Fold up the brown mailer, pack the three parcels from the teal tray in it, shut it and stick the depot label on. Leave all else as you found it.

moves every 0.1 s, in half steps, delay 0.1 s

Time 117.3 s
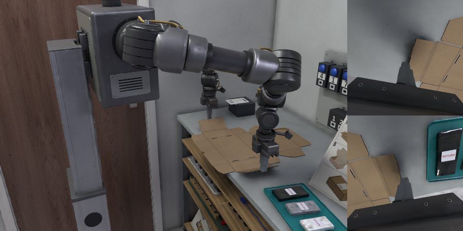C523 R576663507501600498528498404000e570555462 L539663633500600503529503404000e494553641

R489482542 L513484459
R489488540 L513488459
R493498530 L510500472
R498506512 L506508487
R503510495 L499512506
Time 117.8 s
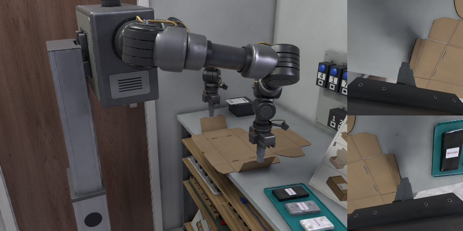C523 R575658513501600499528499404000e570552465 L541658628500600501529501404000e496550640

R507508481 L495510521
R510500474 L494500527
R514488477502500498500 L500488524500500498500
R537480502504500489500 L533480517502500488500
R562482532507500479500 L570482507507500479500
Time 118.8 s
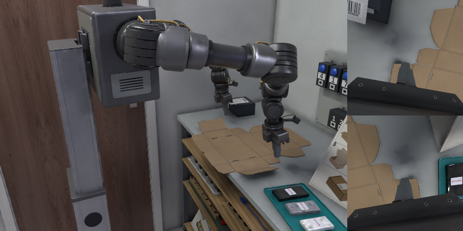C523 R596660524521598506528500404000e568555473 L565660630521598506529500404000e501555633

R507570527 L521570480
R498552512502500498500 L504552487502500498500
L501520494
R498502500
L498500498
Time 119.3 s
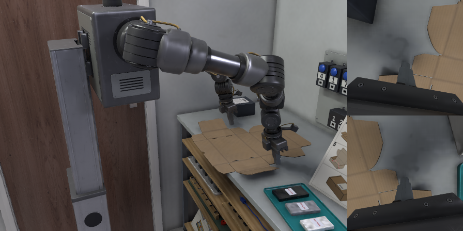C523 R597670528523597507528500404000e564563479 L568670627524597507529500404000e503563626

hold
hold
R502512502 L500512502
R503520504 L502520500
R499520504 L501518496
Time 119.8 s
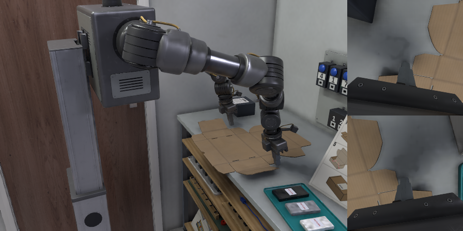C523 R597672528523597507528500404000e563565480 L568672627523597507529500404000e503565624

R497510509 L503510493
R496504511 L502506489
R494502515 L506504485
R495502517 L505504483
R496502515 L505504483
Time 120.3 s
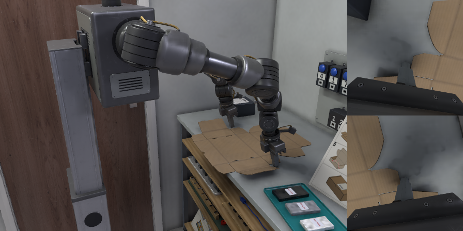C523 R596673531523597507528500404000e562566483 L568673625523597508529501404000e504566622

R500502510 L506504485
R499502506
R499502506 L504504487
L504504487
hold
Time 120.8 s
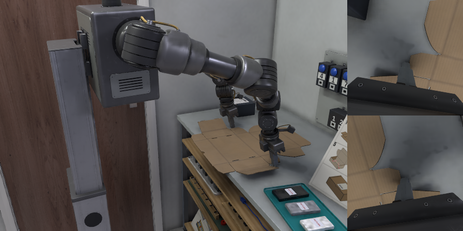C523 R596673532523597506528499404000e561566484 L569673625523597508529501404000e504567622

hold
R499498506 L504500487
R499494506 L504494487
R497488509 L504488489
R496480511 L504480489
R494474511 L502476488
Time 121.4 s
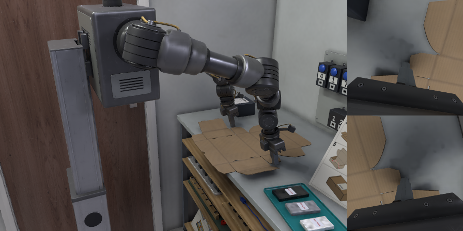C523 R596671532524597506528499404000e562565483 L569671624523597508529501404000e505565623

R494470513 L504472485
R495466517 L505466481
R493464521 L506464477e507466507
R494468523 L506470475
R492476524 L508476474
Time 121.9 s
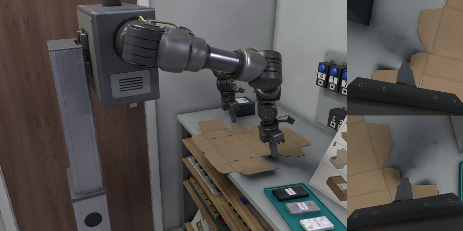C523 R595663535523597506528499404000e564559483 L570663621523597508529501404000e506557625

R495484521 L507484479
R498492511 L502492489
R505502483 L495504519
R513514455 L487514545
R515530455 L487530545
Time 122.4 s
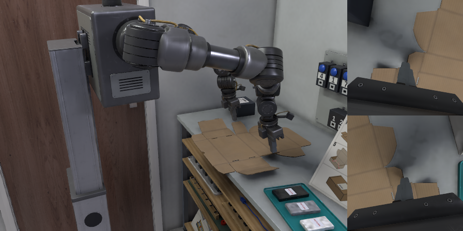C523 R596662533523597507528500404000e565558481 L569662623523597507529500404000e504556627

R508544472 L492544524
R501548492 L497548507
R498542502 L500542498
R498524511 L502526489
R496510513 L504510487
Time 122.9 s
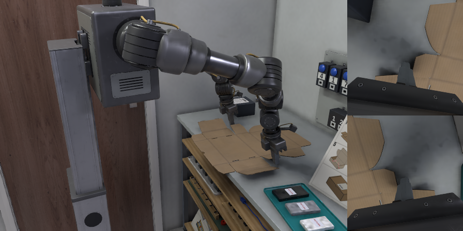C523 R596672530523597507528500404000e563565481 L568672625523597507529500404000e504565623

R496496513 L506496485
R494490513e500490514 L504490485
R496482515 L504482485
R495476519 L503476483
R492470526 L506470477
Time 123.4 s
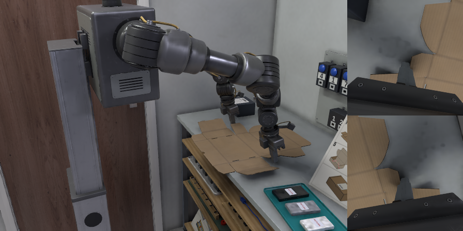C523 R596669534523597507528500404000e563563484 L569669622524597507529500404000e505562623

R489468532 L509470468
R486472539 L511472460
R485480545 L512480453
R483490556 L515490447
R487492555 L517492446
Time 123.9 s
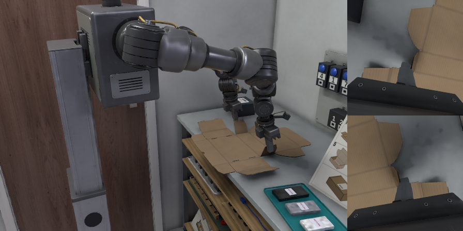C523 R593662543523597507528500404000e561559491 L572662612524597507529500404000e508558621

R485500553 L517500446
R486510547 L514510453
R487524541 L511522458
R490532534 L508532464
R494534525 L506536475
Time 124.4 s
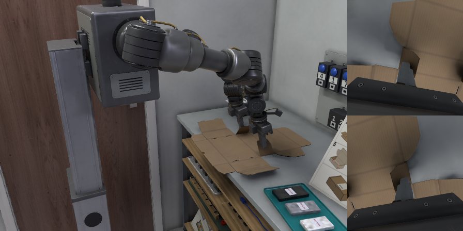C523 R589666555523597507528500404000e552565504 L576666600524597507529500404000e512562611

R497532517 L506532485
R499526506 L503526493
R499512496 L499512504
R508476472e543486452 L492474526
R516436451e577456412 L486434549
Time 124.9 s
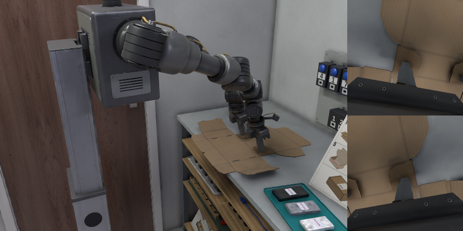C523 R589670556523597507528500404000e550568505 L576669600524597507529500404000e512565609

R510428425 L467430566
R488450405 L439452571e458446602
R458476395498500502500 L407478564499500504500
R429492402497500507500 L388494543497500507500
R403504417496500513500 L375506519496500513500
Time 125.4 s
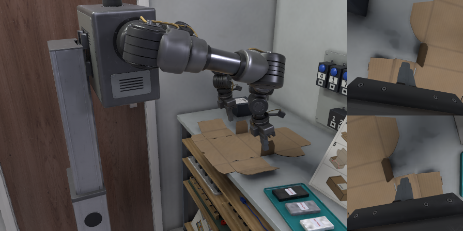C523 R583659533522597506528500404000e566560476 L558659616522597506529500404000e500553635

R389508429495500519500 L370508499495500519500
R382510439494500523500e503512459 L370510487494500523500
R380512439492500526500e501514467 L370512485492500524500e463496535
R398534448493500521500 L390536486493500521500
R425564462494500515500 L419566491496500515500
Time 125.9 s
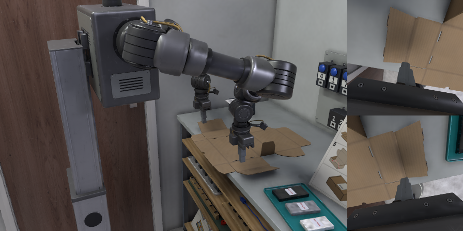C523 R554663517504600502528500404000e567565464 L525663614505600501529500404000e489553645

R454562477 L450564494498500511500
R482532491499500504500 L482532499
R498506498
hold
hold
